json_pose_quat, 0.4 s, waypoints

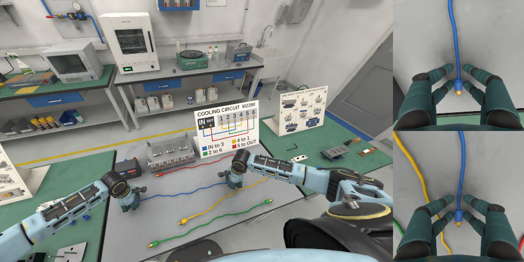R 368 -288 15, 0 0 -100, 100 -6 0, 16, tips 19 -16 131, 19 17 131, -19 17 131, -19 -17 131. L 409 217 15, 0 0 -100, -100 9 0, 16, tips 19 16 131, 19 -17 131, -19 -16 131, -19 17 131. Base. Camera 130 -23 716, 67 -19 -71, -27 -96 0
{"right": {"position": [0.368, -0.288, 0.015], "rotation": [0.001, -0.730, -0.684, -0.001], "gripper": 0.016, "thumb": [0.019, -0.016, 0.131], "index": [0.019, 0.017, 0.131], "middle": [-0.019, 0.017, 0.131], "ring": [-0.019, -0.017, 0.131]}, "left": {"position": [0.409, 0.217, 0.015], "rotation": [0.000, -0.674, 0.739, -0.001], "gripper": 0.016, "thumb": [0.019, 0.016, 0.131], "index": [0.019, -0.017, 0.131], "middle": [-0.019, -0.016, 0.131], "ring": [-0.019, 0.017, 0.131]}, "base": [0.000, 0.000, 0.000]}

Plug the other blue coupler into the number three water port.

{"right": {"position": [0.369, -0.288, 0.015], "rotation": [0.000, -0.726, -0.687, -0.001], "gripper": 0.001, "thumb": [0.019, -0.008, 0.131], "index": [0.019, 0.009, 0.131], "middle": [-0.019, 0.014, 0.131], "ring": [-0.019, -0.014, 0.131]}, "left": {"position": [0.409, 0.217, 0.014], "rotation": [0.001, -0.674, 0.739, -0.001], "gripper": 0.000, "thumb": [0.019, 0.006, 0.131], "index": [0.019, -0.009, 0.131], "middle": [-0.019, -0.014, 0.131], "ring": [-0.019, 0.014, 0.131]}}
